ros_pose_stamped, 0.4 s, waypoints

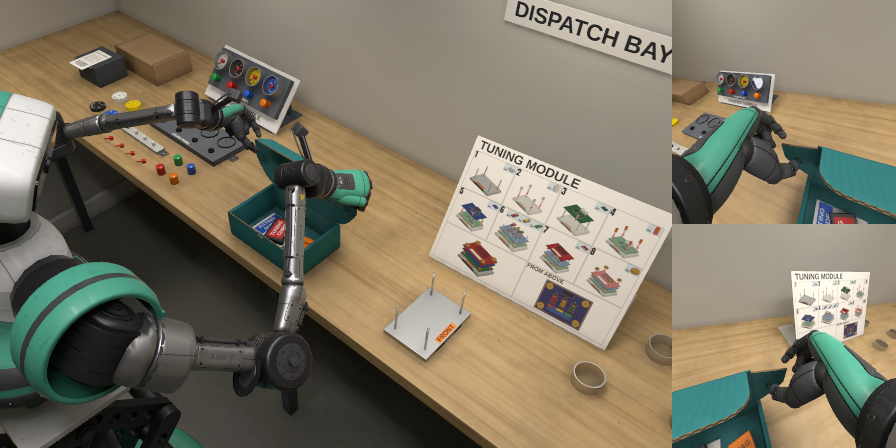R 628 -153 1070, 37 33 -87, 77 -63 9, 24, tips 15 19 124, 15 74 125, 7 43 74, -10 40 66, -21 39 59. L 627 151 1070, 36 -33 -87, -77 -63 -8, 25, tips 15 -19 124, 15 -74 125, 6 -44 74, -10 -40 66, -22 -39 59. Base. Camera -103 -790 1886, 54 50 -68, 68 -73 0
right_pose: {position: {x: 0.6282, y: -0.1526, z: 1.0704}, orientation: {x: -0.868, y: -0.424, z: -0.248, w: 0.071}}
right_gripper: {position: 0.0242}
right_thumb: {thumb_x: 0.0152, thumb_y: 0.0194, thumb_z: 0.1243}
right_index: {index_x: 0.0151, index_y: 0.0741, index_z: 0.1254}
right_middle: {middle_x: 0.0065, middle_y: 0.0431, middle_z: 0.0740}
right_ring: {ring_x: -0.0097, ring_y: 0.0402, ring_z: 0.0656}
right_little: {little_x: -0.0210, little_y: 0.0394, little_z: 0.0592}
left_pose: {position: {x: 0.6272, y: 0.1511, z: 1.0700}, orientation: {x: 0.868, y: -0.425, z: 0.245, w: 0.073}}
left_gripper: {position: 0.0248}
left_thumb: {thumb_x: 0.0151, thumb_y: -0.0192, thumb_z: 0.1244}
left_index: {index_x: 0.0150, index_y: -0.0745, index_z: 0.1251}
left_middle: {middle_x: 0.0064, middle_y: -0.0436, middle_z: 0.0742}
left_ring: {ring_x: -0.0100, ring_y: -0.0399, ring_z: 0.0660}
left_little: {little_x: -0.0216, little_y: -0.0394, little_z: 0.0595}
base: {forward: 0.0000, left: 0.0000, turn_left: 0.000}

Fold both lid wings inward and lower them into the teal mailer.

right_pose: {position: {x: 0.6317, y: -0.1494, z: 1.0606}, orientation: {x: -0.868, y: -0.424, z: -0.249, w: 0.070}}
right_thumb: {thumb_x: 0.0154, thumb_y: 0.0196, thumb_z: 0.1244}
right_index: {index_x: 0.0150, index_y: 0.0738, index_z: 0.1256}
right_middle: {middle_x: 0.0065, middle_y: 0.0431, middle_z: 0.0741}
right_ring: {ring_x: -0.0098, ring_y: 0.0401, ring_z: 0.0655}
right_little: {little_x: -0.0216, little_y: 0.0395, little_z: 0.0587}
left_pose: {position: {x: 0.6310, y: 0.1463, z: 1.0603}, orientation: {x: 0.868, y: -0.425, z: 0.246, w: 0.073}}
left_thumb: {thumb_x: 0.0152, thumb_y: -0.0187, thumb_z: 0.1243}
left_index: {index_x: 0.0150, index_y: -0.0744, index_z: 0.1250}
left_middle: {middle_x: 0.0064, middle_y: -0.0437, middle_z: 0.0736}
left_ring: {ring_x: -0.0100, ring_y: -0.0400, ring_z: 0.0659}
left_little: {little_x: -0.0210, little_y: -0.0395, little_z: 0.0586}
